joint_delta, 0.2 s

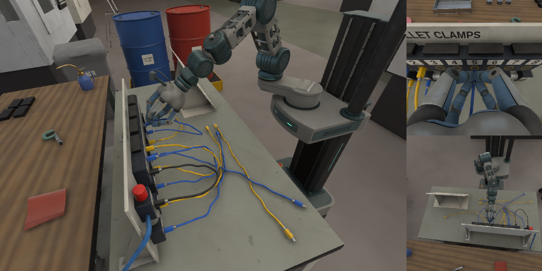R joints 54 -79 27 96 18 9 148, 731 25 217, 76 2 -65, -44 -72 -54, 7, tips 0 -10 156, 11 0 157, 0 16 155, -18 0 156. Torso joints 583. Base. Camera 692 653 632, -18 -74 -65, -96 28 -6

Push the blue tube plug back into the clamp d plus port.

R497510511489497492497493t500504498i493500497m500496499r507500497 B500500500
